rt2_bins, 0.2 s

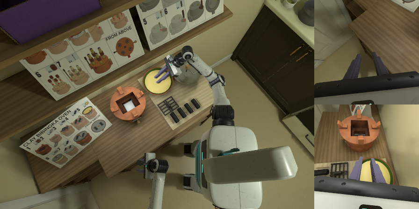R 393 -493 193, 60 28 -74, 42 -91 -1, 26. L 466 32 90, 48 2 -88, 5 -100 0, 40. Base. Camera 358 28 1229, 2 -32 -95, -100 -7 0

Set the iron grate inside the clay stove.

0 128 128 128 128 128 128 203 128 128 128 128 128 128 176 128 128 113
